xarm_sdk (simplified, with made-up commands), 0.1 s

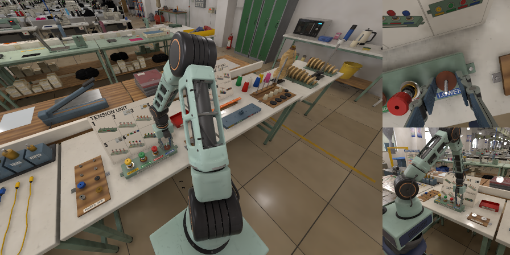R 485 -67 57, 1 0 -100, -1 -100 0, 41. Base. Camera -13 90 725, 58 -39 -71, -56 -83 0
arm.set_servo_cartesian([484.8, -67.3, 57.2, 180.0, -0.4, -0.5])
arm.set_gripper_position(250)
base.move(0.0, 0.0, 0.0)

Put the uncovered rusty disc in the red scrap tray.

arm.set_servo_cartesian([484.4, -67.0, 64.2, 180.0, -0.4, -0.5])
arm.set_gripper_position(228)
base.move(-0.1, 0.1, 0.0)
